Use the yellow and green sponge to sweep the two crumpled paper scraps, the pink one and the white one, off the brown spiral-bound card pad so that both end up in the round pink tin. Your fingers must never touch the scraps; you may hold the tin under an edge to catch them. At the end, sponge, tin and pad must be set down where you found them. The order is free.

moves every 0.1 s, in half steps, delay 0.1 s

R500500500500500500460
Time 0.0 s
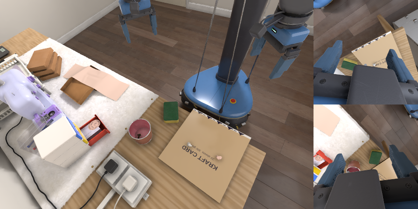C555 R472587392499600498594502533094e517550456 L568593346499600499520499402094e614558408

R499498498498494501460 L495498499500504500500
R497496495498486501460 L487498498497510499500
R493494488497470502460 L474496494496520498500
R490490478491452505471 L457494490495532496500
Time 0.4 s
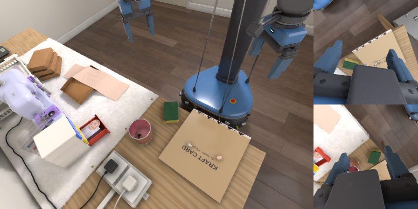C555 R471587391498600497591503540067e517550456 L566593346499600498514498401094e613558408

R486484471488436507500 L443492485493542495500
R481482467489424509500 L432490486492550493500
R482480464488420511500 L427488489492554493500
R482478464487420514500 L423486491492554493500
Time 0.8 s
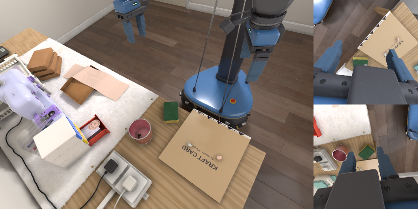C555 R468583385497599487560512579046e515549454 L553591343502600492480493402094e606555403

R483478466487420517500 L422484497492554493500
R483476466488418519500 L420482502491554492500
R481476467489420520500 L420480505491554492500
R481474467488422523500 L419478507491554492500
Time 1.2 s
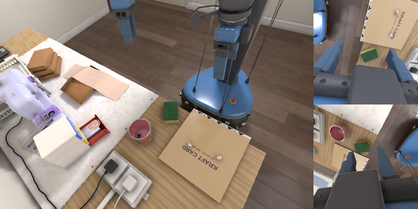C555 R464578377495597476501524597046e512547452 L535588342504599484442490419094e595551400

R482474469489422525500 L419476512491556492500
R484474468489422529500 L419474516490556490500
R483472466490424531500 L421472523490554490500
R484468468490424531500 L419472528490554490500
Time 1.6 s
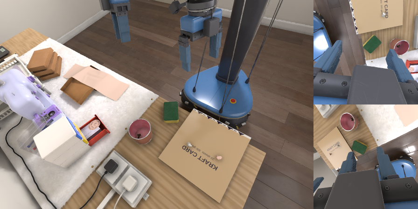C555 R460573370493593465442525578046e510545451 L517582346503597475413490452094e584545399

R483470471489426534500 L420470530490554487500
R481470472490430536500 L423468530490552487500
R484474477493440532500 L434472529492544491500
R489480481493454525500 L450480526493534492500
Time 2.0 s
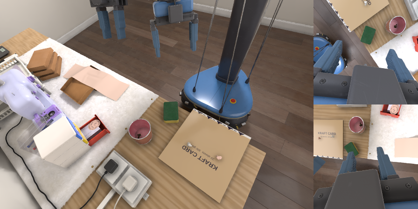C555 R456566363492589455407509534046e507543448 L500576352500594467401497490094e573539402

R496486489496472516500 L471486517495522496500
R499492494498486508500 L488492507497510499500
R501496497 L497498502
hold
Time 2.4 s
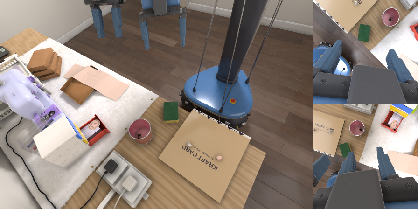C555 R454564361492587451401500516046e506542448 L494573355498593464400500504094e568536404

hold
hold
hold
R501506502 L501504502
R503514501e501516502 L503514501e500514500
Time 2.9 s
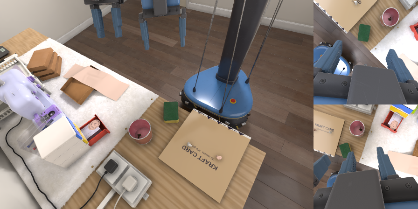C555 R454564361492587451401500516046e506542448 L494573355498593465400500504094e568536404

R502524499e500528500 L502524499e500528500
R500532500e500538500 L500532500e499536498
R500540500e500540500 L499540498e500540500
R500548500e502544503 L500548500e500542500
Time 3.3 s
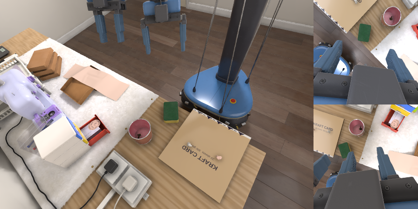C555 R455570361492587451401500516046e506549448 L494580355498593465400500504094e568543404

R500550500e502544503 L500550500e500542500
R500546500e501542502 L501546502e500542500
R500540500e501542502 L501540502e500540500
R500538500e501542502 L500540500e500540500
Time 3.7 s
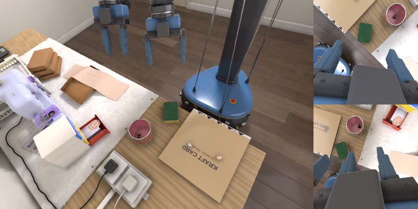C555 R454580361492587451401500516046e506557448 L494590355499594465400500504094e569550404

R500536500e500542500 L500538500e497540499
R500538500e500542500 L500538500e500540500
R500542500e501542502 L500540500e500540500
R501540502e501542502 L500538500e500540500
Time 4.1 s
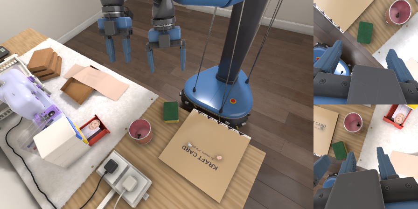C555 R454589361492587451401500516046e506566448 L494598355498593465400500504094e569559404

R501540502e501542502 L500540500e500540500
R500538500e500542500 L500538500e500540500
R500540500e500542500 L501540502e500542500
R500540500e500542500 L500540500e500542500
